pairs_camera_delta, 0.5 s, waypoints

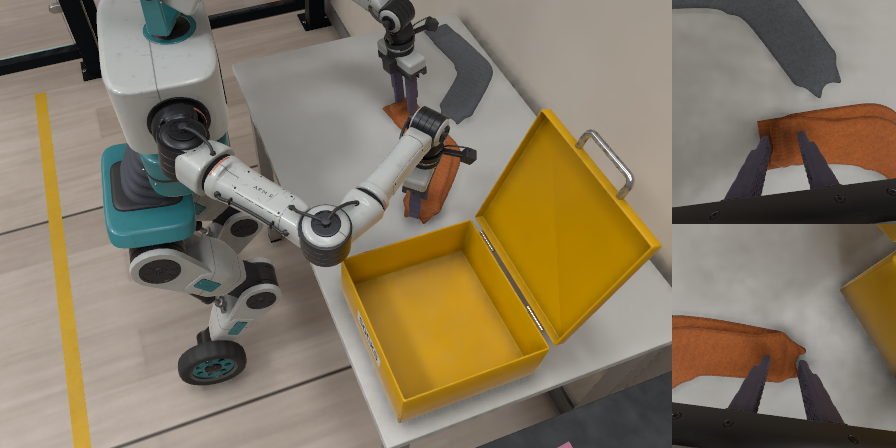R 183 -46 1369, 4 53 85, -39 79 -47, 43. L 176 -308 1554, 16 58 80, 55 62 -56, 42. Base. Camera 1107, 0 -59 -81

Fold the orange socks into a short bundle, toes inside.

R: position x=+1 y=-12 z=-13 rotation rx=+1.0 ry=+0.4 rz=-0.3 grip=+9 | L: position x=+0 y=-20 z=-28 rotation rx=+0.0 ry=+0.0 rz=-0.1
